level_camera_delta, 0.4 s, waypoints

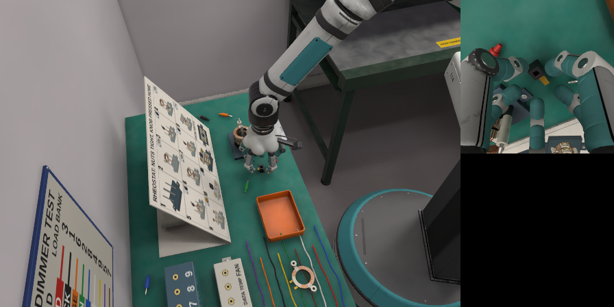R 30 836 625, -3 100 0, -98 -3 -20, 41, tips 0 -29 146, 26 -8 146, 17 23 146, -17 23 146, -26 -8 145. Camera 884, -6 78 62, 100 7 0

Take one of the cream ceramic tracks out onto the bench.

R480430530500500500534t500482501i519494501m511515501r489515501l482494501
